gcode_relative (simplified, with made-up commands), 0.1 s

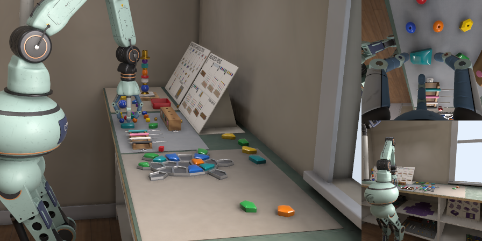R 325 167 848, -1 -1 -100, 88 -48 -1, 60, tips 0 -38 147, 33 19 147, -33 19 147. Base. Camera 277 -1790 1362, 13 96 -26, 99 -13 2

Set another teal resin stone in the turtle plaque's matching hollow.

G91 G1 X0.3 Y0.2 Z-2.2 A-0.1 B0.1 C-6.7 S60.6
